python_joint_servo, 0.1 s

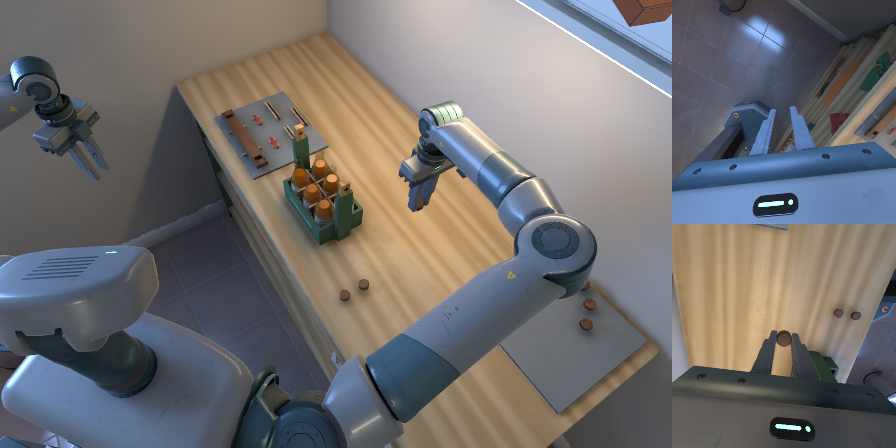R joints 113 39 -113 89 -72 82 -8, 661 -274 212, 0 0 -100, -79 61 0, 26. L joints 100 80 -79 117 -78 108 -51, 444 481 258, 0 0 -100, 100 0 0, 24. Torso joints 728. Base. Camera 12 -298 1034, 52 19 -83, 35 -94 0
right.servo_j([1.972, 0.688, -1.981, 1.554, -1.260, 1.435, -0.133])
right.gripper.move(0.026)
left.servo_j([1.751, 1.399, -1.377, 2.048, -1.369, 1.882, -0.884])
left.gripper.move(0.024)
torso.move(0.728)
base.move(0.000, 0.000, 0.000)

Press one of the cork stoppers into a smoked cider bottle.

right.servo_j([1.978, 0.556, -1.961, 1.488, -1.213, 1.437, -0.072])
right.gripper.move(0.000)
left.servo_j([1.751, 1.400, -1.376, 2.048, -1.368, 1.881, -0.885])
